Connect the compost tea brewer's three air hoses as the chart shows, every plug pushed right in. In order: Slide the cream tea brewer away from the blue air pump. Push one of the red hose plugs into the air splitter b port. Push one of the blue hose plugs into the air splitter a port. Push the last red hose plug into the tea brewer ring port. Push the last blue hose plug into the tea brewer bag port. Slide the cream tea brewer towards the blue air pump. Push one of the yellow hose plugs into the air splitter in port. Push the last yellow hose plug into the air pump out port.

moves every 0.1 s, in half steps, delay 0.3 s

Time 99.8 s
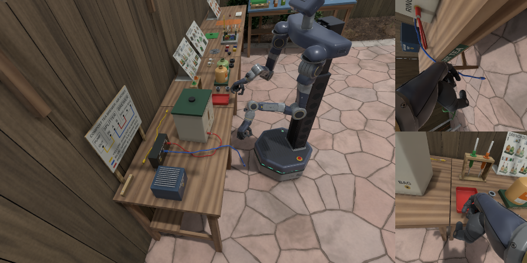C545 R541741577476590463416500555015t517526607i517568608m506544574r490540566l478539560e612739636 L548777493528586458595482527015t517474606i518432607m506457574r490460566l478461560e635741514

L490590485475528494500
L489590484477528495500
L490584485478526498500
L492576486479524499500
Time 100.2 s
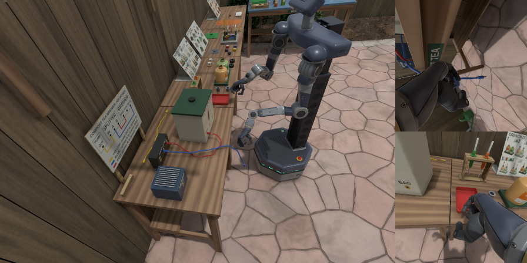C545 R541741577476590463416500555015t517526607i517568608m506544574r490540566l478539560e612739636 L548795489523574437597479511015t517474606i518432607m506457574r490460566l478461560e638741516

L493564489484520500500
L495552490486516501500
L497536493490512501500
L498522496495508501500
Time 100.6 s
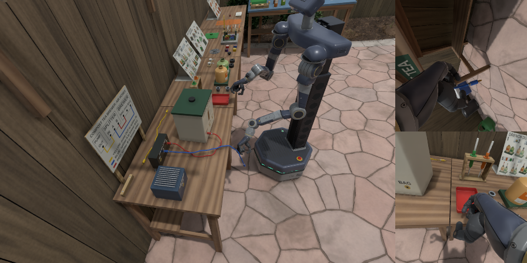C545 R541741577476590463416500555015t517526607i517568608m506544574r490540566l478539560e612739636 L545814485511561421597476495015t517474606i518432607m506457574r490460566l478461560e633741514

L499510497
hold
hold
L501500491499498502500
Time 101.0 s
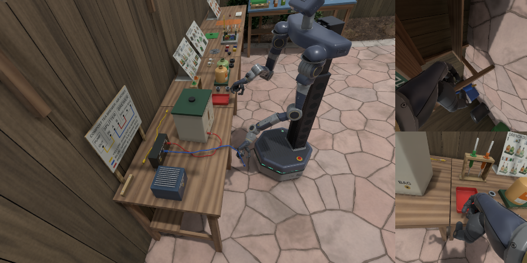C545 R541741577476590463416500555015t517526607i517568608m506544574r490540566l478539560e612739636 L543823483504554416596475488015t517474606i518432607m506457574r490460566l478461560e628740511

L498502480500498504500
L497504470500498507500
L497504463500498507500
L496502465500498504500
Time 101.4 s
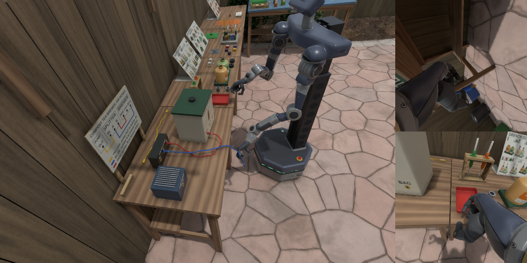C545 R541741577476590463416500555015t517526607i517568608m506544574r490540566l478539560e612739636 L543823482504554416596476489015t517474606i518432607m506457574r490460566l478461560e627739511

L498500473
L499498483499500502500
L500500488
hold
